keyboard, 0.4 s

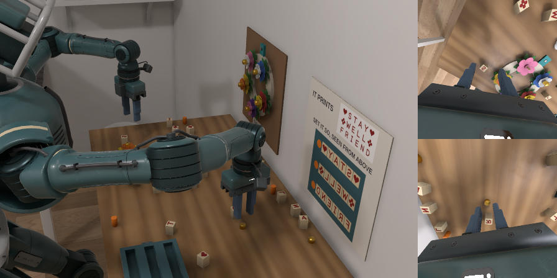R 94 700 919, 0 100 0, -86 -1 -50, 25. L -240 651 1358, 0 100 0, 65 0 -76, 50. Base. Camera 753, 1 48 88, 100 -1 0

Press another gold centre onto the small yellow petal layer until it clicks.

R> f2
